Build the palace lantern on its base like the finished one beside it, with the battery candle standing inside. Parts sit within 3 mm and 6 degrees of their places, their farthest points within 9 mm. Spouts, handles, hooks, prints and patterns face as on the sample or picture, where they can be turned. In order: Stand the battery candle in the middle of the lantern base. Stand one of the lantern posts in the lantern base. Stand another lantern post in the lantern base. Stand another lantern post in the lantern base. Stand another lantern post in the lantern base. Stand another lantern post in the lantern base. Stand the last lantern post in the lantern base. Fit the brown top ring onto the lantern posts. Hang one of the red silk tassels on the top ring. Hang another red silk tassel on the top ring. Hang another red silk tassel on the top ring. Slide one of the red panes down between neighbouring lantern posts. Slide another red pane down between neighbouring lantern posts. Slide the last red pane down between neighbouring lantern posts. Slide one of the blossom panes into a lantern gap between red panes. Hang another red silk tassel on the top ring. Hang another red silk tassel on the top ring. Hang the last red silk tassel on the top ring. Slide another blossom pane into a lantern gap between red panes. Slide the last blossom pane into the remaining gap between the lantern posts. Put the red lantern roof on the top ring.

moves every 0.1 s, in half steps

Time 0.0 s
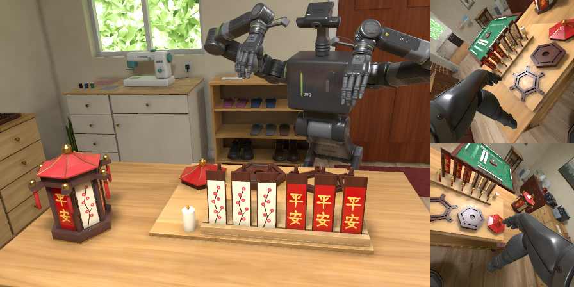C521 R533557573500600500445500416096t515488623i521606624m504606625r487607622l472604602e499535652 L607575530500600500555500584096t515512623i521394624m504394625r487393622l472396602e693555536

R500498502 L500498502
R502490504e497506490 L502490504e492510496
R504474506e495510478 L502474506498500500500e479518487
R504460506498500500500e495506474 L502458504e469518484
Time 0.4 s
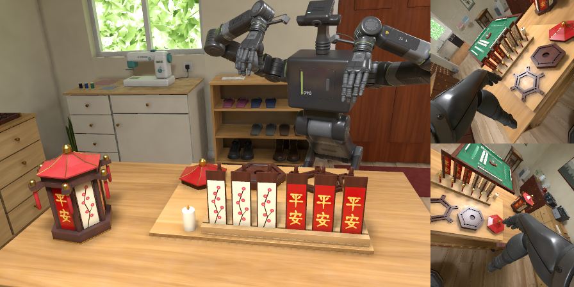C521 R533554573500600500445500416096t515488623i521606624m504606625r487607622l472604602e499536650 L608571531500600499555500584096t515512623i521394624m504394625r487393622l472396602e691557534

R500458504e499496476 L500456502e467512488
R498466500e499496480 L500466502e468514490
R498484498502500500500e499506480 L498486500e468524490
Re499512484 Le476526491
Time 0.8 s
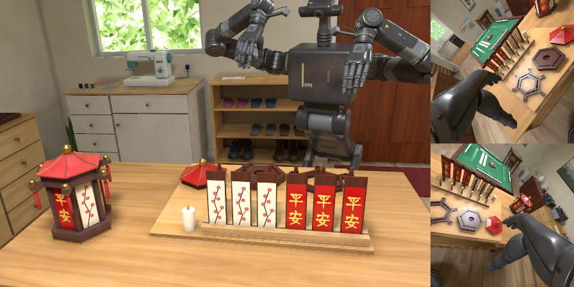C521 R533549573500600500445500416096t515488623i521606624m504606625r487607622l472604602e498536646 L608566530500600500555500584096t515512623i521394624m504394625r487393622l472396602e685560532

R498502500 L500502500502500500500
L500496502
L502496504500500500500
hold
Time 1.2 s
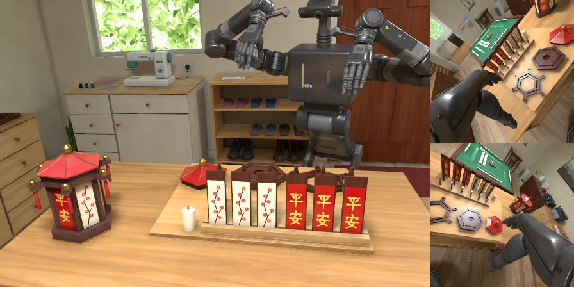C521 R533549573500600500445500416096t515488623i521606624m504606625r487607622l472604602e498537645 L607566530500600500555500584096t515512623i521394624m504394625r487393622l472396602e684562532

B503497504
B511490511
B521481521
B530473530
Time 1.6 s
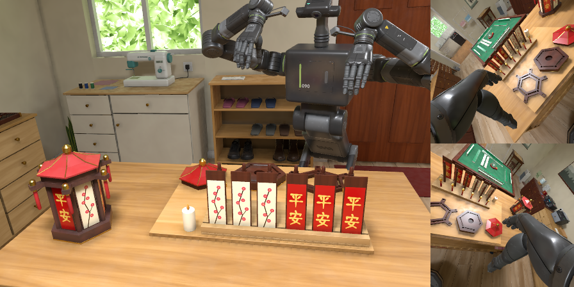C521 R530548568499600500449500414096t515488623i521606624m504606625r487607622l472604602e493537640 L606566528499600500551500586096t515512623i521394624m504394625r487393622l472396602e682562532

B538466538
B544461544
L498498498 B549457549
B550456551
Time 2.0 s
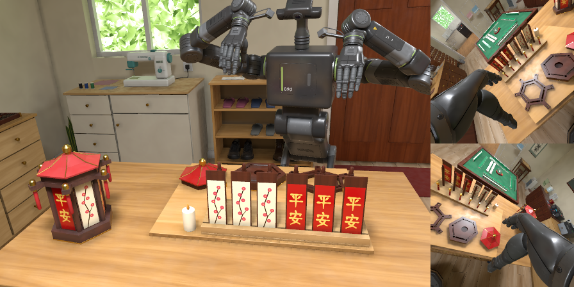C521 R516549550500600500460500408096t515488623i521606624m504606625r487607622l472604602e473537618 L597566520500600500540500592096t515512623i521394624m504394625r487393622l472396602e673562534

B551456551
B549458549
B545461546
B539466540
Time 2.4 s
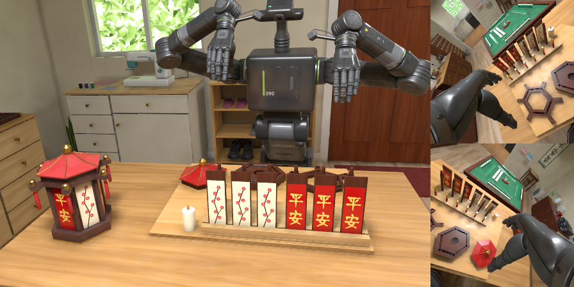C521 R505549528500600501473501404096t515488623i521606624m504606625r487607622l472604602e453537589 L590567509500600500527500596096t515512623i521394624m504394625r487393622l472396602e663562534

B532471533
R508494506 B524478524
B514487515
hold
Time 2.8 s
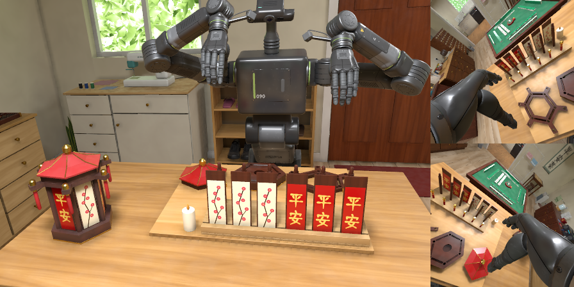C521 R501549518500600501479501402096t515488623i521606624m504606625r487607622l472604602e444537573 L587566505500600500521500598096t515512623i521394624m504394625r487393622l472396602e658562534

hold
hold
hold
hold
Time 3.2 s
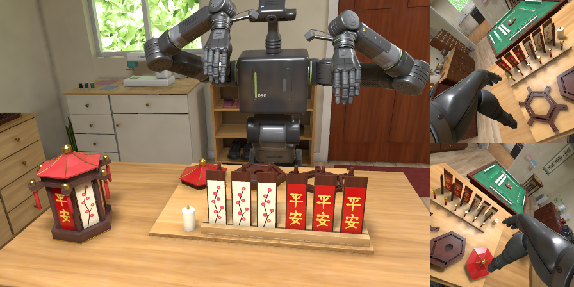C521 R503549519500600500479500402096t515488623i521606624m504606625r487607622l472604602e445537573 L588566506500600500521500598096t515512623i521394624m504394625r487393622l472396602e658562534

hold
hold
hold
hold
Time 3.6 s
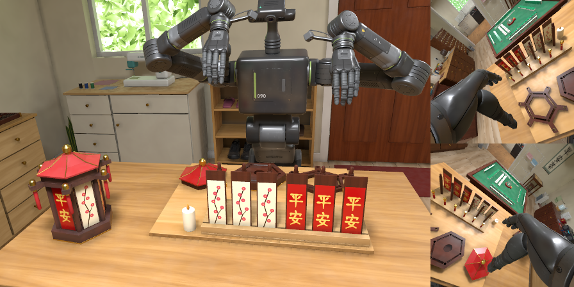C521 R503549518500600500479500402096t515488623i521606624m504606625r487607622l472604602e444537573 L588566505500600500521500598096t515512623i521394624m504394625r487393622l472396602e658562534

hold
hold
Rm500497500
Ri498500500m500480498r500487501l500497502
Ri496500500m501453483r500460494l502476507
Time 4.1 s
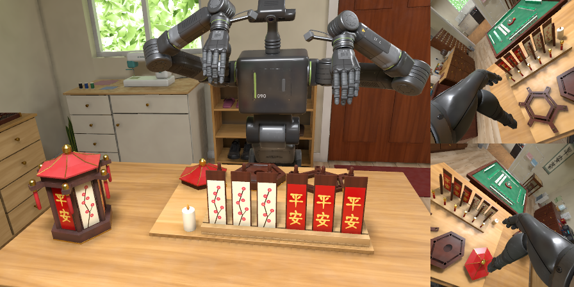C521 R502549518500600500479500402096t515488623i521606624m504599625r487603622l472604603e444537573 L588566505500600500521500598096t515512623i521394624m504394625r487393622l472396602e658562534

Ri495500500m502445459r502440468l506444494
Rm502463455r503451451l507440465
Ri498500500m501486469r503478455l504464454
Rl501493468
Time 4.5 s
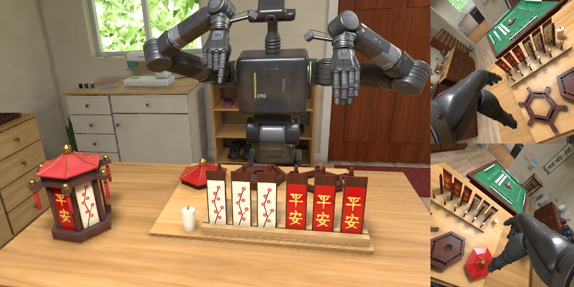C521 R503549518500600500479500402072t515488623i516604624m506544578r490540575l479537574e444537573 L588566505500600500521500598096t515512623i521394624m504394625r487393622l472396602e658562534

Rl500501487
Rm500500499r500500498l501501496
Rr500500498l501500497 Lm500503500
Li498500500m500520498r500513502l500503502
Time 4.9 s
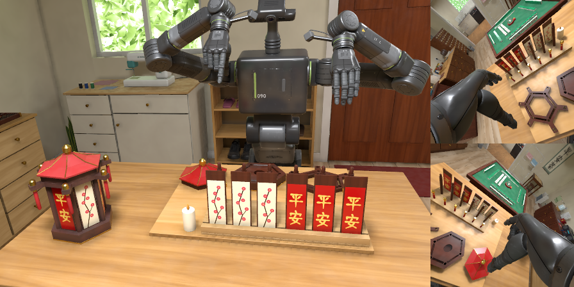C521 R503549518500600500479500402072t515488623i515606624m506543575r490540567l479539561e444537573 L588566505500600500521500598096t515512623i521394624m504394625r487393622l472396602e658562534

Rl500500499 Li496500500m500547483r500546492l502524507
Li495500500m502555459r502560468l506556494
Lm503537455r503547450l507560465
Li498500500m502514469r502519456l504536454
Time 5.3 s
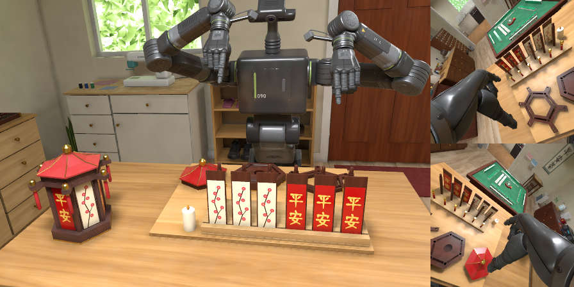C521 R503549518500600500479500402072t515488623i515606624m506544575r490540566l479539560e444537573 L588566505500600500521500598072t515512623i516395624m506454587r489456590l477453595e658562534

Lr501504477l501507468
Ll500499487
Rt500501500i500499500 Lt500499500i500501500m500500499r500500497l501499495
R494508492t500506502i500494502e496500504 L511502491t500494502i500507502e512498509
